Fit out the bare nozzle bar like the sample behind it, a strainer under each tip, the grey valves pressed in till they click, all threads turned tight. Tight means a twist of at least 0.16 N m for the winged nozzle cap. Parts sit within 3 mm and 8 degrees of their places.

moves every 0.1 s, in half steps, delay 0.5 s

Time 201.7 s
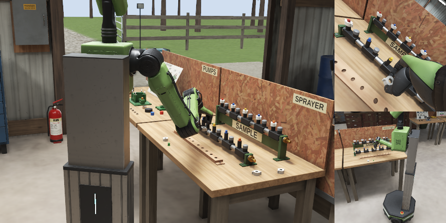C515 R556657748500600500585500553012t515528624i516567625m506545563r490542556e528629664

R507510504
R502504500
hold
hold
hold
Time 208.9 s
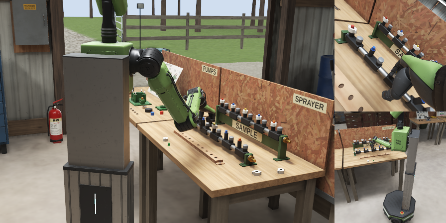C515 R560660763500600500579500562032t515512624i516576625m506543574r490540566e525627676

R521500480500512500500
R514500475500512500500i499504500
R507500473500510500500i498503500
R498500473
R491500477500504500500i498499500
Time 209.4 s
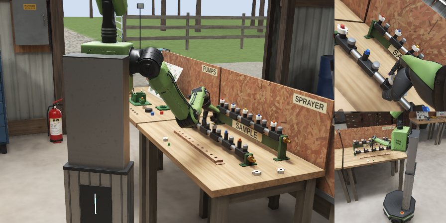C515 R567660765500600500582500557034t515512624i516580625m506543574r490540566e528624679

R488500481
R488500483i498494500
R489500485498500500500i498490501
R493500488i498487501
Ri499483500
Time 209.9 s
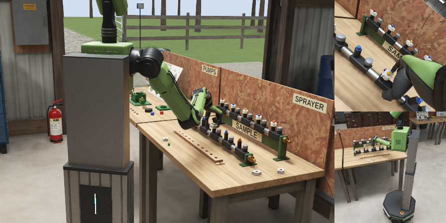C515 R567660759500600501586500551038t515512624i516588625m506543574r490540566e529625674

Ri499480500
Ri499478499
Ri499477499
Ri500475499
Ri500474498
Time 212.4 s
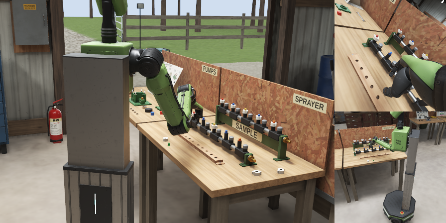C515 R537657762500600500560500580023t515520624i515574625m506543574r490540566e515633673

R416544508500470500500
R428550507500476500500
R453546505500484500500
R475536502500492500500
R490522500
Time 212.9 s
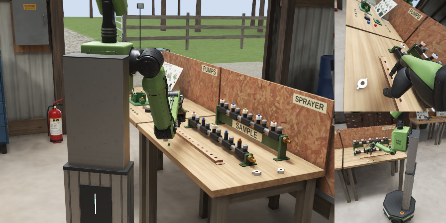C515 R514665765500600500532500595024t515519624i515575625m506543575r490540566e498638672

hold
hold
hold
hold
R497504503501494496500
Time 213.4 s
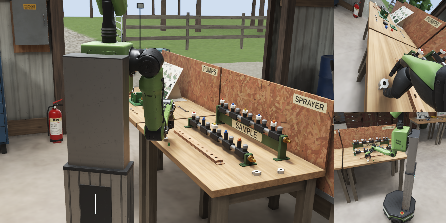C515 R503675766500600500519500598024t515519624i515575625m506543575r490540566e490639670

R493508502500488492500
R493510502498486491500
R494510501498488491500i500501500
R496514501499492496500t500505500i500496500m500500499r500500499
R498518500t500502500i500498500
R500518500t500503500i500498500
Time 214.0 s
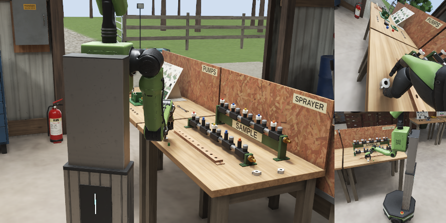C515 R503676766502600500514500599024t515519624i515575625m506543575r490540566e490639670

R500514500t500507499i500494499m500500498r500500498
R502508500502510507500t500501500i500499500m500500501r500500501
R502502500503518511500t500505499i500495499m500500499r500500499
R502500499502514509500t500496501i500502501m500500502r500500501
R502500500499506504500
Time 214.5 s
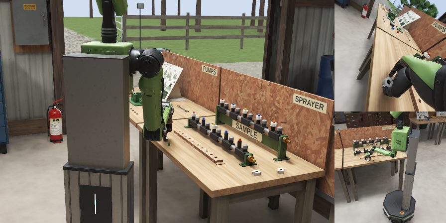C515 R502680766506600499508500600020t515522624i515573625m506543574r490540566e489639670

R500500500
R500500500500500500500t500505500i500496500
Rt500507500i500494500
R500500500i500494500
Rt500502499i500498499
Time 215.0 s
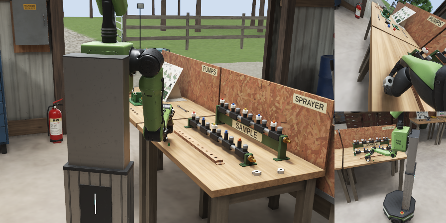C515 R502681766500600500517500598018t515523625i515571625m507543574r490540565e489639670

Rt500506498i501494498m500500499r500500499
Rt500510497i501490497m500500497r500500497
Rt500512497i501488497
Rt501512497m500500497r500500497
Rt501509498i501490498m500500497r500500497
Rt501506499i501494499m500500497
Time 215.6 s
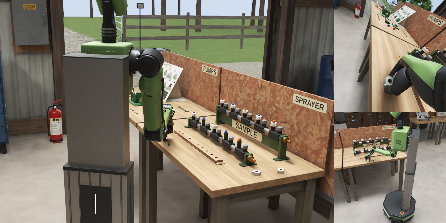C515 R502681766500600500517500598014t515526625i515568626m507543575r490540566e489639670

Rt501505499i501495499m500500497r500500497
R500496500m500500497r500501498
R502480500t500505499m500501498
R509462504500504500500r500501500
R533444516500512500500
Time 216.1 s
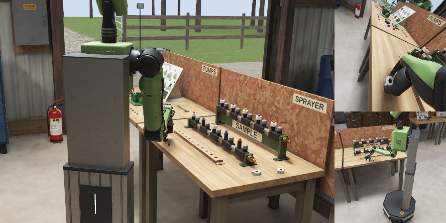C515 R502681766500600500517500598013t515527624i515568625m507543570r490540561e489639670

R559438529500518500500
R579440538500524500500
R589450540500528500500
R593454541500528500500
R593458541500528500500
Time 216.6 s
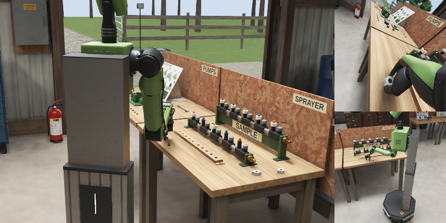C515 R504676767500600500519500598014t515527624i515568625m507544567r490541559e492638672

R595458542500526500500
R597458542500524500500
R597458542500524498500t500507499i500494499
R595458542500522498500t501508498i501493498m500500499r500501499
R588466538500518498500t501509498i501491498m500500498r500501498
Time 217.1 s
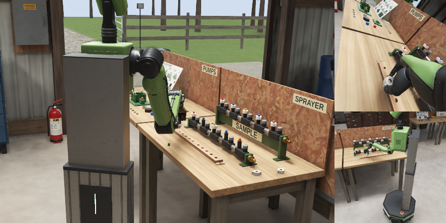C515 R525662777500600500541500591014t515527624i515568625m507544567r490541559e506631685

R578478533500514498500t501510498i502490498m500500497
R556496522t500511497i501489497m500501498r500501498
R534510512500504498500m500501498
R514512503t501511497
Rt501508498i501493498
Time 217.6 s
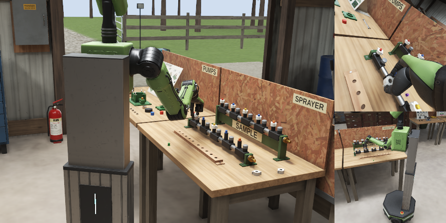C515 R550651788500600500560500580013t515527624i515568625m507544566r490542559e518616699

Rt501505499i501496499m500499501
Rm500499502r500499502
R500500500500500500500t500504499i501495499m500499503
Rr500499502
hold
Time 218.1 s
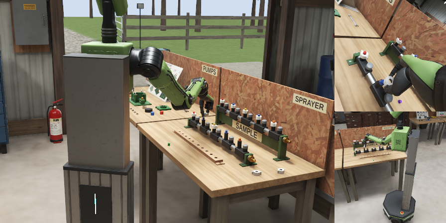C515 R560651793500600500564500577013t515528624i515567625m507545563r490543556e521610704

hold
R492504508500496500500
R484510517500492500500
R486518515
R495520505
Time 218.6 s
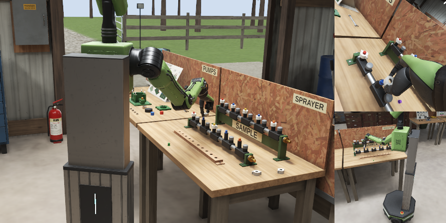C515 R560651792500600500564500577014t515527624i515568625m507544566r490542558e521611704

R500520500
R500520500500498500500
R500518500
R498516500
R498514500
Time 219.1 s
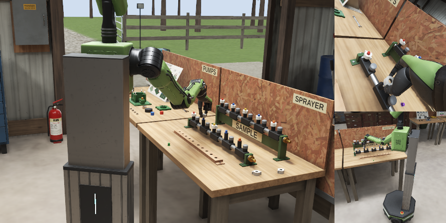C515 R558655795500600500561500579014t515527624i515568625m507544566r490542558e520610705

R500510500
R500506500
Ri501494499m500500501r500500501
hold
hold
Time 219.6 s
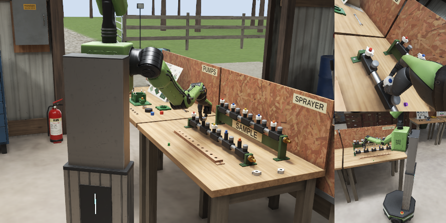C515 R558659795500600500560500580014t515527624i515568625m507544566r490542558e519610705

Rt500502500i500497500
Rt500501500i499500500m500500499r500500499
Rt500498500i500501500
Rt500497500i500503500
Rt500496500i500504500
Rt500491500i500508500m500500502r500499502
Rt500488500i500509500m500500505r500499505
Rm500500506r500499505
Rm499500505r500499505
Rm499500504
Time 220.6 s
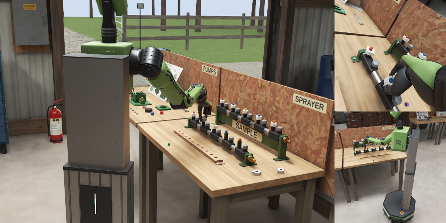C515 R558660795500600500560500580017t515525624i515571625m507544566r490542558e519610705

hold
Rm500500501
hold
hold
R496496499
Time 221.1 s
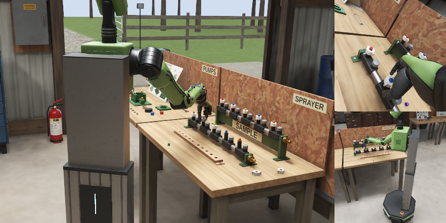C515 R558660795500600500560500580034t515513624i515581625m506544572r490540565e519610705

R492492498
R493494494
R497498487
R503502478500504500500
R509502473500508500500
R506500468500508500500
R500500467500506500500
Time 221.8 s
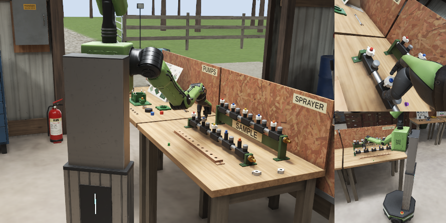C515 R557659794500600500560500580034t515513624i515581625m506544574r490540566e519611705

R492502467
R482502471
R472500479500498500500i500496500
R466500488500494502500i500495500
R465500502498492501500i501494500
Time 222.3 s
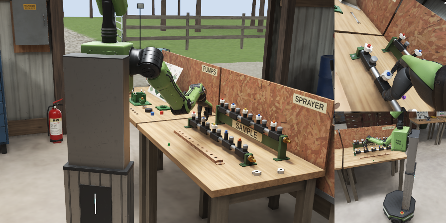C515 R558659788500600501564499577036t515513624i515584625m506544574r490540566e520617698

R466500514500490500500
R475500527500490500500i502496500
R484500533500490500500
R496500534i502500500
R507502532500496500500
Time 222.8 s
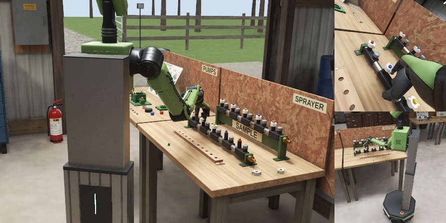C515 R552659783500600500562500578035t515512624i514582625m506544574r490540566e518622693

R516502529i501504500
R523502524500502500500i500505501
R530500513500504500500i500506501
R533500502500506500500i499506500
R531500491500508500500i499505500
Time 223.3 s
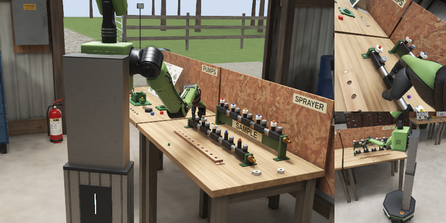C515 R549659790500600500557500582032t515513624i516576625m506544574r490540566e516618699

R527500482500510500500
R517500473500508500500i498503500
R508500467500508500500
R498500467500506500500
R489500469i499498499
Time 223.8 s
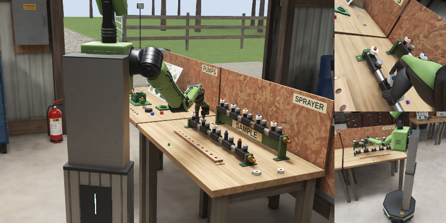C515 R556659793500600500560500580034t515513624i516581626m506544574r490540566e519613703

R477502474500500500500i499496500
R472502481500496500500i499494500
R465500492500494500500i500493500
R464500504500490500500i502493500
R469500519500490500500i502494500
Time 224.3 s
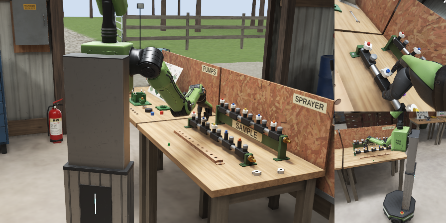C515 R557659786500600500565500576037t515513624i515587625m506544574r490540566e520618696

R476500529500490500500i502496500
R487500536500492500500i502498500
R500502535500494500500i502500500
R510502533i501502501
R518502527i501504501
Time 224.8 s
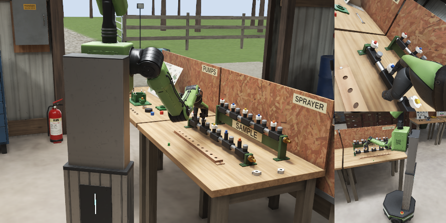C515 R550660784500600501560499580034t515512624i514580625m506544574r490540566e517622693

R526500519500502500500i500505501
R531500509500506500500i500506500
R529500499500508500500i499506500
R527500490500506500500i499505500
R520500486500506500500
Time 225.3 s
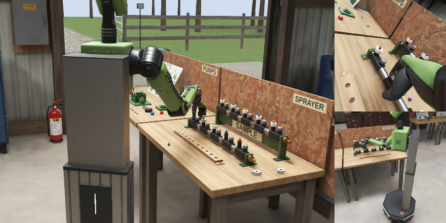C515 R550660792500600500557500582032t515513624i516576625m506544574r490540566e516616701

R514500483500506500500i498503499
R512500482500506500500
R512500482
R512500484i497500500
R514500485498504500500
